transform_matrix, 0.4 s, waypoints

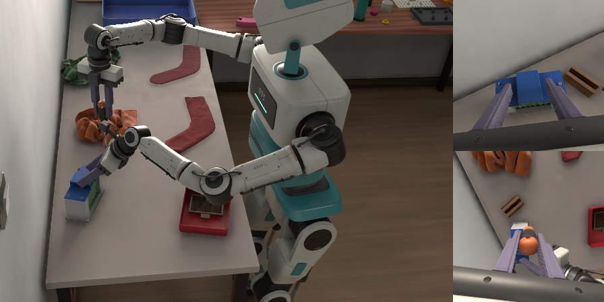R 583 -210 299, 1 1 -100, -79 61 0, 31. L 660 -115 132, 59 -31 -75, -47 -89 0, 66. Base. Camera 732 1296 1403, -27 -72 -64, -95 30 7
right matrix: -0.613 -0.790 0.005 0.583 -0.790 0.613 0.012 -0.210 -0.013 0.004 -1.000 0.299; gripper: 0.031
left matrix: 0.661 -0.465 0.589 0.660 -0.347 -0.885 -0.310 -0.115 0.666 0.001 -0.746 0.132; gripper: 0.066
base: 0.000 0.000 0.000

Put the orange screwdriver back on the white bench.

right matrix: -0.394 -0.919 0.005 0.551 -0.846 0.365 0.389 -0.142 -0.360 0.149 -0.921 0.288; gripper: 0.021
left matrix: 0.461 -0.792 0.400 0.591 -0.521 -0.607 -0.601 -0.046 0.719 0.069 -0.692 0.204
